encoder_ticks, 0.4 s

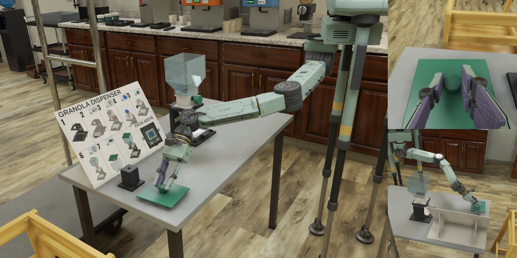R joints -75 84 99 61 141 61 -79, 734 637 45, 20 74 -64, 97 -26 0, 27. Torso joints 615. Base. Camera 375 1539 686, 24 -88 -42, -97 -25 -4
1189,3003,3172,2744,3656,2744,1144,27,615,0,0,2048

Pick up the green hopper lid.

1182,3030,3155,2762,3633,2767,1163,0,615,0,0,2048
